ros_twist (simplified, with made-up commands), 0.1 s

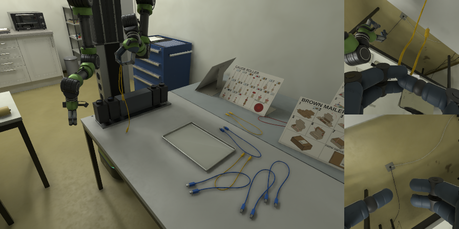R 370 -480 833, 30 -23 -93, 91 -21 35, 21, tips 0 -20 129, 12 19 130, -12 18 130. L 479 -204 1156, 3 -61 -79, 88 39 -27, 0, tips 0 4 129, 12 -1 130, -12 -3 131. Base. Camera 1436 -662 1479, -65 56 -51, 64 77 3

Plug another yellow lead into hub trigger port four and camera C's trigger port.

right_twist: {linear: {x: 0.000, y: 0.000, z: 0.000}, angular: {x: 0.00, y: 0.00, z: 0.00}}
right_gripper: {position: 0.021}
right_thumb: {thumb_x: 0.000, thumb_y: 0.000, thumb_z: 0.000}
right_index: {index_x: 0.000, index_y: 0.000, index_z: 0.000}
right_middle: {middle_x: 0.000, middle_y: 0.000, middle_z: 0.000}
left_twist: {linear: {x: 0.009, y: 0.207, z: -0.073}, angular: {x: 0.31, y: -0.26, z: 0.44}}
left_gripper: {position: 0.000}
left_thumb: {thumb_x: 0.000, thumb_y: 0.000, thumb_z: 0.000}
left_index: {index_x: 0.000, index_y: 0.000, index_z: 0.000}
left_middle: {middle_x: 0.000, middle_y: 0.000, middle_z: 0.000}
cmd_vel: {linear: {x: 0.000, y: 0.000}, angular: {z: 0.00}}
